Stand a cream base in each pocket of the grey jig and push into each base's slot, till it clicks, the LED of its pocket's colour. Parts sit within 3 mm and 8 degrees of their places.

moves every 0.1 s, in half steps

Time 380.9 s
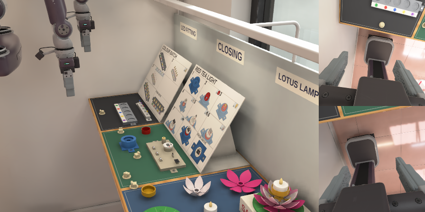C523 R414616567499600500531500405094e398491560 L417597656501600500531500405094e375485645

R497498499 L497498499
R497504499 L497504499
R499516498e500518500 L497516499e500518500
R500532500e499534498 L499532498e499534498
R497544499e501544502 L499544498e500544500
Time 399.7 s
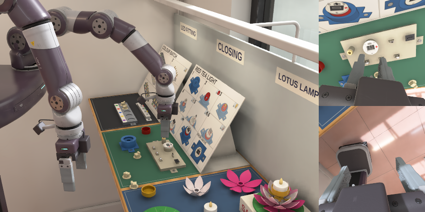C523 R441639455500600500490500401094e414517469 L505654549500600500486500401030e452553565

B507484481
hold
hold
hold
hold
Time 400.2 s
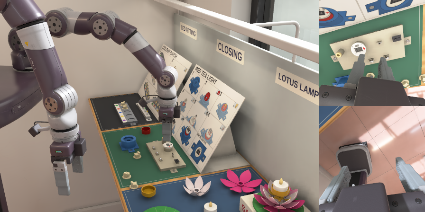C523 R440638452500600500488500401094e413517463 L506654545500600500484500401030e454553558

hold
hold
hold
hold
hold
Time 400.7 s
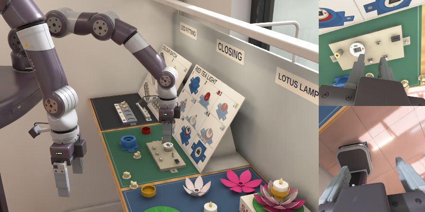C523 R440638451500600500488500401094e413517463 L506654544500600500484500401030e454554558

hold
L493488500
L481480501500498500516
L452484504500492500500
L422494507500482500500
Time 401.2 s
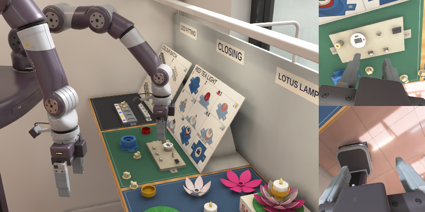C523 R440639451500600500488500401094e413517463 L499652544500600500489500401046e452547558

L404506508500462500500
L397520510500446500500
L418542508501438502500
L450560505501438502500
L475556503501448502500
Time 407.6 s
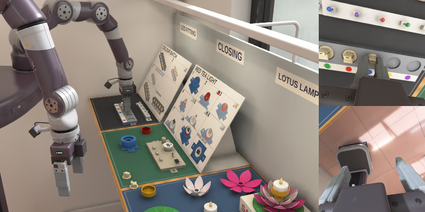C523 R440638452500600500488500401094e413517463 L461670647500600500529500404016e435552625

L499506498
hold
hold
hold
L499502498500500500514
hold
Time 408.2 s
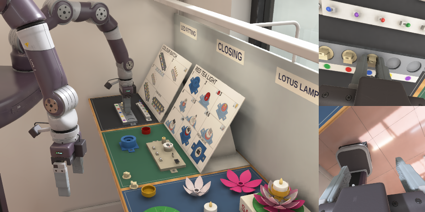C523 R440638452500600500488500401094e413517463 L461670647500600500529500404030e435553625

hold
L497498499
L497490499
L497474499
L498452494500502500516
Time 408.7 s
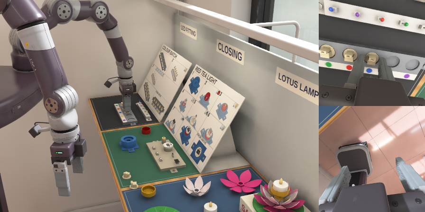C523 R440638452500600500488500401094e413517463 L461667647500600500528500404035e435551625

L499428488500504500500
L502422464500510500500
L506432431500518500500
L510456401498530501500
L512480387498540501500
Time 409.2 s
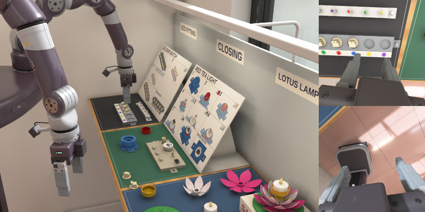C523 R440638452500600500488500401094e413517463 L463651630500600501510501401046e434534614

L510494384498548501500
L509498382498556501500
L510500379497562499500
L509498382497564499500
L508498381497566499500
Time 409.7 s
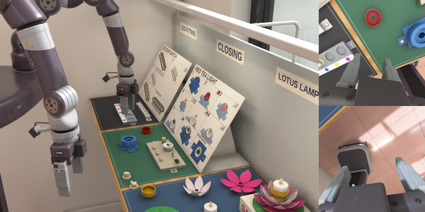C523 R440638451500600500488500401094e413517463 L467651598500600501457501410046e440530593

L508498381497566499500
L507500379498568501500
L506500382498566501500
L505500380497566499500
L505500380496566501500
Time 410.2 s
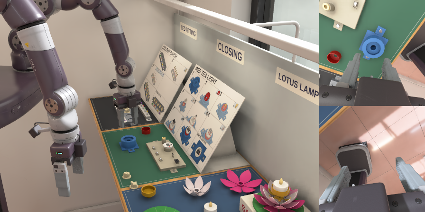C523 R440638451500600500488500401094e413517463 L469651565500600501412501453046e442530571

L503500381496566501500
L503498381497564499500
L501500381498564501500
L502500382497566499500
L503504384497562499500
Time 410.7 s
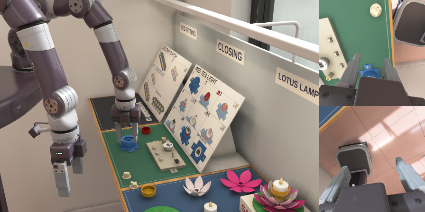C523 R440638451500600500488500401094e413517463 L471651533500600501401500513046e440534550

L501512385497556499500
L499532403497548499500
L499558435497538499500
L500562464497528499500
L497550485497518499500
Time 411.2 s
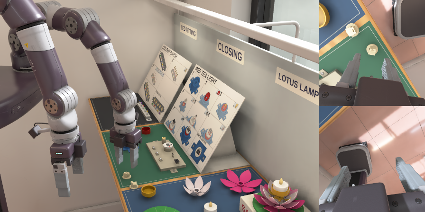C523 R440639451500600500488500401094e413517463 L471663513500600501412499548046e439548536

L498528497497508499500
L498512501
hold
hold
L498498501500502500500
hold
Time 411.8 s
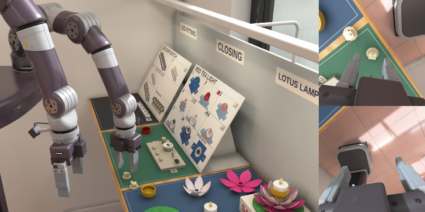C523 R440639451500600500488500401094e413517463 L471666513500600500413500550046e440551535

hold
hold
hold
L499498506
hold
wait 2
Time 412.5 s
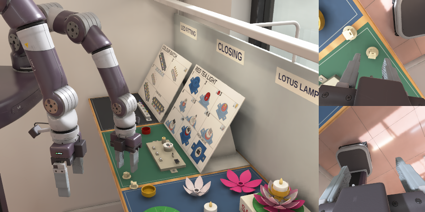C523 R440639451500600500488500401094e413517463 L471666513500600500414500550046e440551535

L493504497500498500500
L491510494500498500484
L495518496
L497522499
L498520501
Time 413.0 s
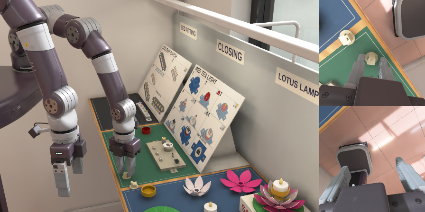C523 R440639451500600500488500401094e413517463 L470671512500600500413499550030e440554534

L498516501
hold
L499500503499500498470
L499498503
hold
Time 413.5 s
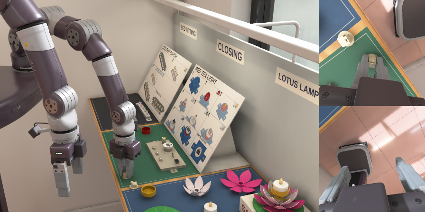C523 R440639451500600500488500401094e413517463 L471672512500600500413500550016e440556534

hold
L497496502
L497486502
L498472501
L500460500
L498454504
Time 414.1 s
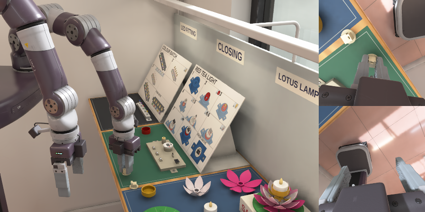C523 R440639451500600500488500401094e413517463 L471667512501600500413501550016e440552534

L498442511501496502500
L499432523501490502500
L496440558500480500500
L495456595500468500500
L494476615501454502500
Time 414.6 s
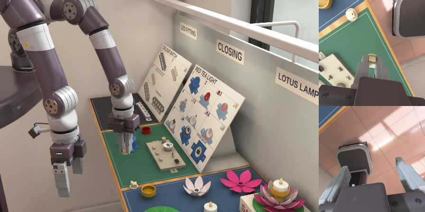C523 R440639451500600500488500401094e413517463 L470652524501600499407501536016e438536543

L493490621501442502500
L493498621501434502500
L493500624503428501500
L493500624503424501500
L492498622503426501500
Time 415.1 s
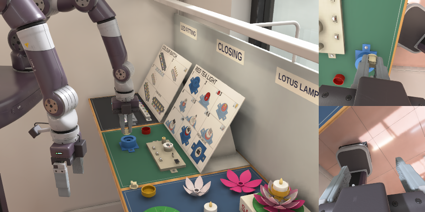C523 R440639451500600500488500401094e413517463 L468651557500600499403500474016e441531564

L492498622503426501500
L492500622503424501500
L495500620503424501500
L493500624503424501500
L494500623503426501500
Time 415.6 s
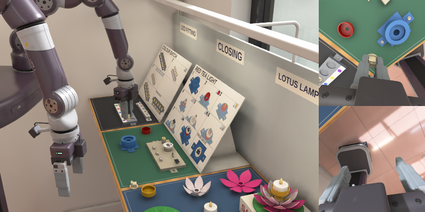C523 R440638451500600500488500401094e413517463 L466651591500600499444499417016e441530587

L494498623503424501500
L494498623503424501500
L494502623503428501500
L494514618503438501500
L492528612503448501500
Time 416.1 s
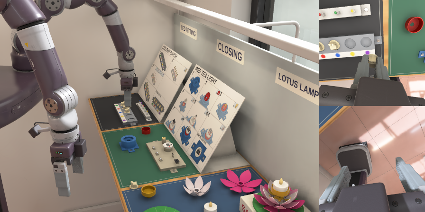C523 R440638451500600500488500401094e413517463 L465653624500600499507499400016e437534609

L494552584504460499500
L495570549504474499500
L499560523502486499500
L499540506502494499500
L497518499
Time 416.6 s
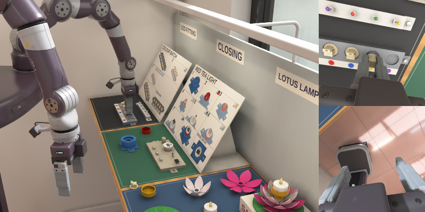C523 R440638452500600500488500401094e413517463 L464667636499600500528500404016e438548618

hold
L497500499
hold
hold
L500502500
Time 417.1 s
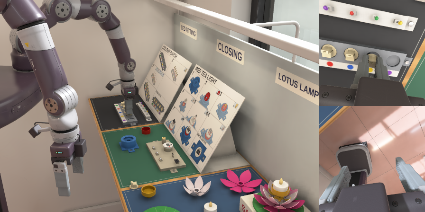C523 R440638452500600500488500401094e413517463 L464668636500600500529500404016e438549618

L499506498
L499506498
L499506498
L497506499
L497506499
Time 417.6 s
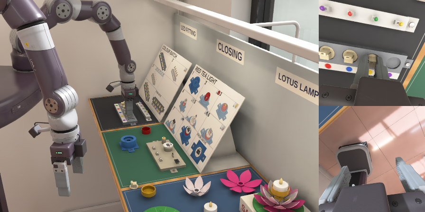C523 R440638451500600500488500401094e413517463 L464670636500600500528500404016e439551619

hold
hold
L498502501
hold
L498502501500500500514
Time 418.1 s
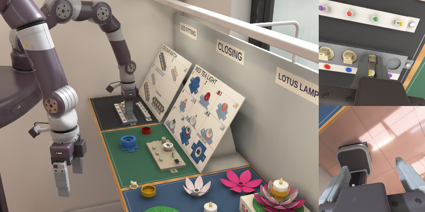C523 R440638451500600500488500401094e413517463 L464670636500600500528500404016e439551619

hold
hold
hold
L497494499
L497482499
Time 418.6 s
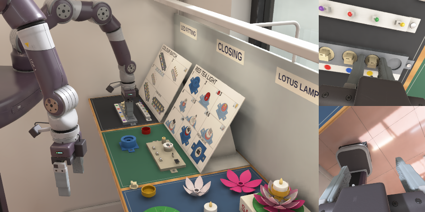C523 R440638452500600500488500401094e413517463 L464670637500600500528500404030e439551619

L498464497500500500516
L499438491500502500500
L501420477500508500500
L505426443500520500500
L507446411500534500500
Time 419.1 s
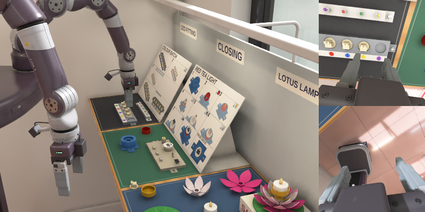C523 R440638452500600500488500401094e413517463 L465653628500600500518500402046e436537613

L507472391498548501500
L509490382498560501500
L510498379498574501500
L511498378497584499500
L510498379497588499500
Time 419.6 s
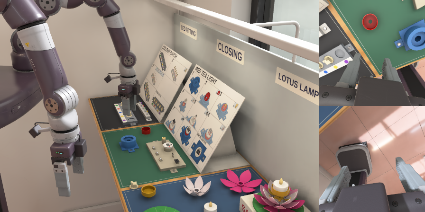C523 R440638451500600500488500401094e413517463 L469651596500600501454501411046e440531592

L508500378497590499500
L508500378498592501500
L508500378498592501500
L510500379497590499500
L510500379496590501500
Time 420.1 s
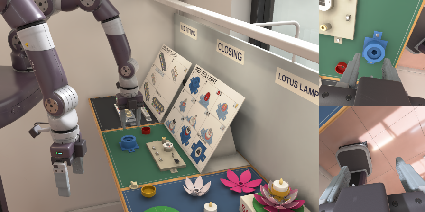C523 R440638451500600500488500401094e413517463 L472651562500600501403500478046e442531569

L511498381496588501500
L510498379497590499500
L510500379497592499500
L511500378497592499500
L511500378498590501500
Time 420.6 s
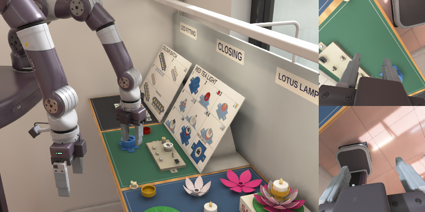C523 R440638451500600500488500401094e413517463 L476651529500600501419499559046e441536548

L510502379498588501500
L510510379496582501500
L510522387496572501500
L506544413497560499500
L503562444497546499500
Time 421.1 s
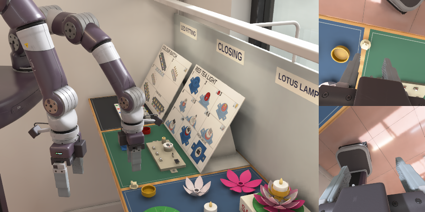C523 R440639451500600500488500401094e413517463 L478658501499600501473499596046e439551532

L502558474497530499500
L500542493496518498500
L499520498496510498500
hold
hold
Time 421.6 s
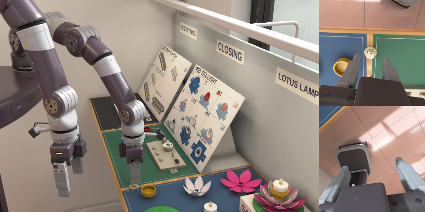C523 R440638451500600500488500401094e413517463 L479666499500600500486500599046e440560529

hold
L493504497500506500500
L489508495500512500484
L492516496500510500500
L497522499
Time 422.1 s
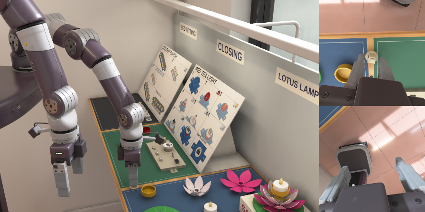C523 R440638451500600500488500401094e413517463 L478669497500600500492500600030e440562529

L498522501
L498516501
hold
L498500501499500498470
L498498504
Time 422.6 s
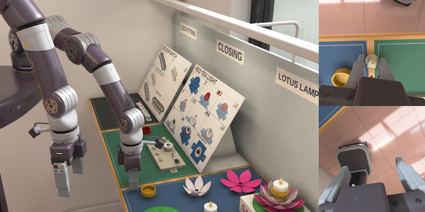C523 R440639451500600500488500401094e413517463 L478672497500600500492500600030e440566528

hold
hold
L498498501
hold
L498496501
L498484501
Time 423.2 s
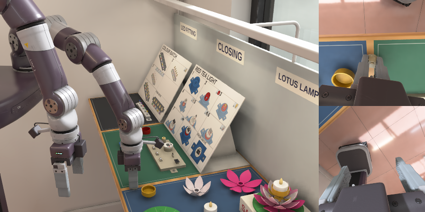C523 R440639451500600500488500401094e413517463 L478672497500600500492500600016e440565528

L499472503
L499462503
L499454503
L497442509501496502500
L496436522501490502500
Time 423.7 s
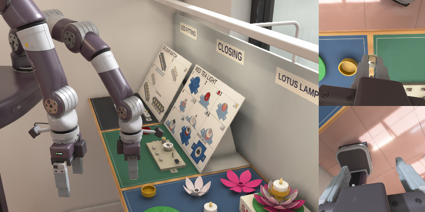C523 R440639451500600500488500401094e413517463 L478661498500600500491500600016e439555529

L495442552500478500500
L493454585500462500500
L490474606501446502500
L489490614501432502500
L490498616503416501500
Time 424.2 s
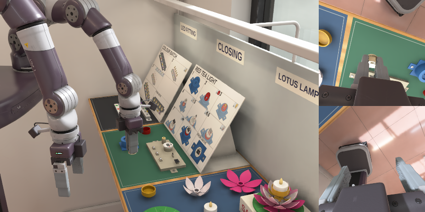C523 R440638451500600500488500401094e413517463 L476651521501600499451501587016e439539542

L490500616503408501500
L490498616503404501500
L490498616501402502500
L488500617501404502500
L488500617503402501500
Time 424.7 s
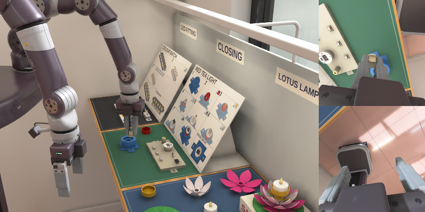C523 R440639451500600500488500401094e413517463 L473651552500600499401501516016e442533561

L489500614503402501500
Re498500501 L490500616503402501500e512492574
L490500616503404501500
L490500616503402501500
L490500616501400502500
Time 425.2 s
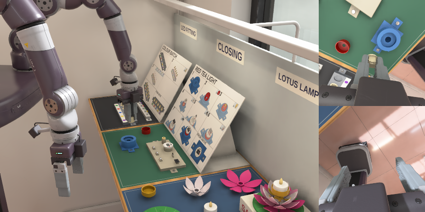C523 R440639451500600500488500401094e413518463 L471651583501600499428500430016e443531582

L490500616501402502500
L490500616503406501500
L490502613503412501500
L489516612503422501500
L490534602503438501500
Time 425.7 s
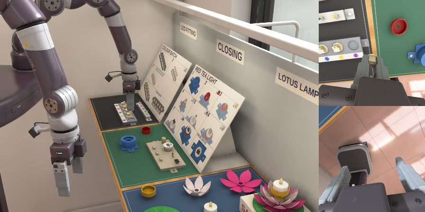C523 R440638451500600500488500401094e413517463 L468653615500600499504499400016e440534603

L493554571503456501500
L496566539503470501500
L497556517502484499500
L498538504502494499500
L497518499502498499500
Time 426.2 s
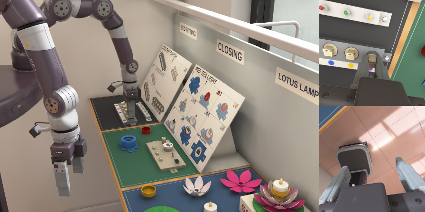C523 R440638452500600500488500401094e413517463 L467667625500600500528500404016e442547612

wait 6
L499498498
hold
L499498498
hold
hold
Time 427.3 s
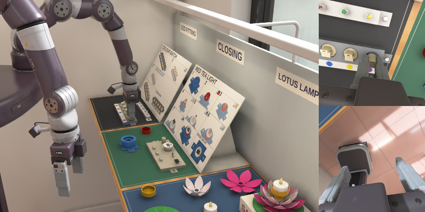C523 R440638452500600500488500401094e413517463 L467668625500600500529500404016e442548611

L499502498
L499506498
L500508500
L500506500
L497506499
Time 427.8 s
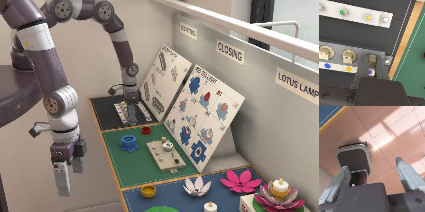C523 R440638452500600500488500401094e413517463 L468670625500600500529500404016e442549612

L497504499
L497502499
hold
hold
L497500499500500500514
